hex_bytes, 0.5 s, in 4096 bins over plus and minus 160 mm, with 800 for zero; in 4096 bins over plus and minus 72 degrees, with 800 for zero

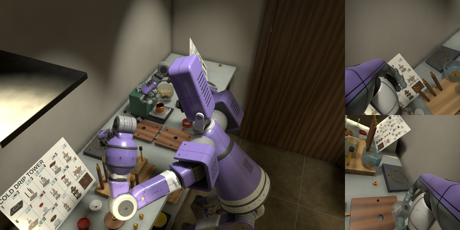R -132 1097 1454, 0 100 -1, -89 0 -46, 19, tips 17 23 107, 17 69 108, 6 45 63, -11 43 56. L -249 929 901, 0 100 0, 85 0 -53, 43, tips 15 -18 124, 24 -75 126, 6 -76 125, -10 -40 66. Base. Camera 1313, 0 64 77, 100 -1 0

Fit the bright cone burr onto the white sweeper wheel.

29C6EA701809804A2CF4E8008008008008008008008008008008008008008008008008008008FA800800800800800800800800800800800800800800800
